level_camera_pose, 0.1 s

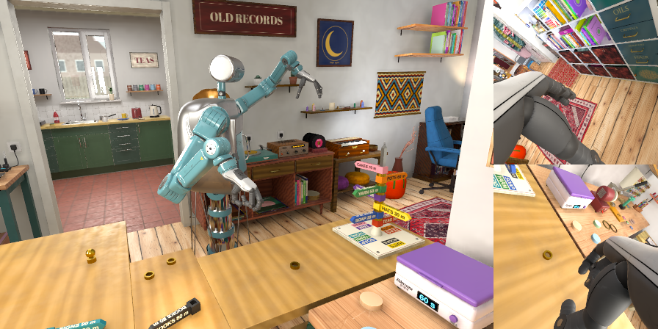R -13 385 865, 0 100 2, 76 1 -65, 28, tips 16 17 107, 16 77 108, 6 44 74. L 328 64 1590, 0 100 0, -99 0 11, 96, tips 15 12 123, 21 -106 124, 4 -106 125. Base. Camera 559, -1 26 97, 100 3 0
R497596466500600502576501435028t500500500i500500500m500500500 L582516647500600500401500511096t500500500i500500500m500500500 B500500500

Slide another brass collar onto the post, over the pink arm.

R483602460507599507566501425028i500500499
